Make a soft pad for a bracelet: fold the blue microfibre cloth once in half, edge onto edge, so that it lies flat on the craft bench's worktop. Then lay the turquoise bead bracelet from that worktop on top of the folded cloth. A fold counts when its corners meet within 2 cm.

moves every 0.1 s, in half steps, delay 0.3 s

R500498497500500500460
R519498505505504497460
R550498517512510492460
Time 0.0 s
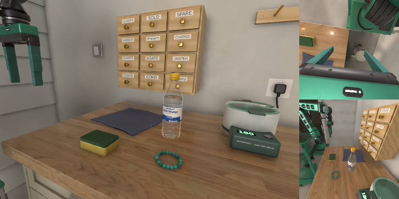C513 R398520371500600500410500543128e316440306

R579500529517518488500
R595500538521522483500
R603498538523522480460
R604496539523522480460
R604498539522522482463
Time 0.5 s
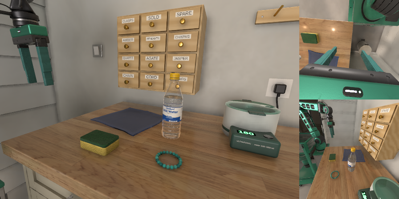C513 R410520376506599508414501551089e320439307

R604498537522520482500
R601496534521520483500
R593496533518518484500
R582498529517516485500
R567496522514512488500
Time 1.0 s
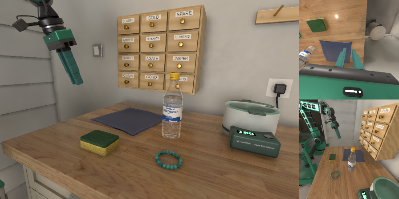C513 R437520386524594524426502567024e331435313

R555496518510510490500
R543496514509508492500
R525496507
R510498500502502497500
R501498498501502498500
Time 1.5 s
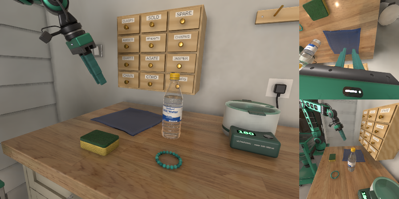C513 R456520393536588531434501575024e339433322

hold
hold
R503510515504498495500
R509526540509496489500
R515544565514494486500
